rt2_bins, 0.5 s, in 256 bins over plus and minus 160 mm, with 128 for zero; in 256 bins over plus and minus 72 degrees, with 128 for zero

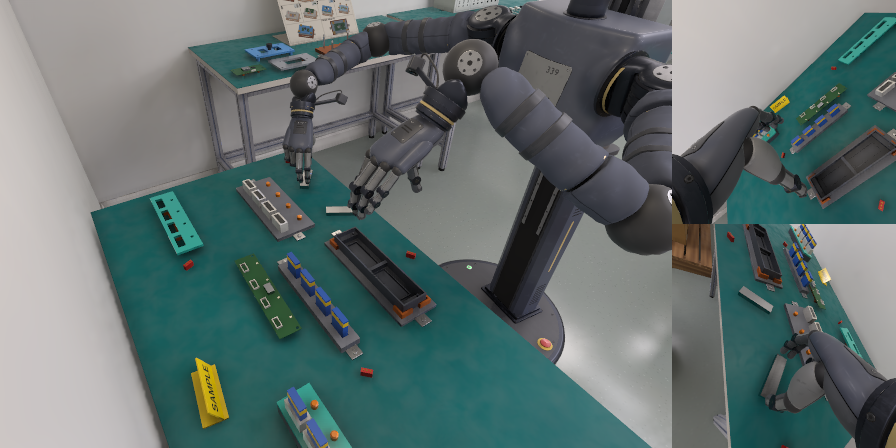R 561 -280 35, 0 0 -100, 51 86 0, 70, tips 15 5 124, 24 89 125, 6 89 125, -10 40 66, -22 39 59. L 591 157 251, 0 0 -100, -100 0 0, 96, tips 15 12 123, 21 -106 124, 4 -106 125, -13 -107 122, -28 -104 102. Base. Camera 902 614 646, -33 -69 -64, -90 43 1

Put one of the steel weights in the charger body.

0 129 127 118 128 128 128 69 128 128 128 128 128 128 128 128 128 128 128 128 128 128 128 128 128 128 128 128 128 0 128 128 128 128 128 128 128 128 128 128 128 128 128 128 128 128 128 128
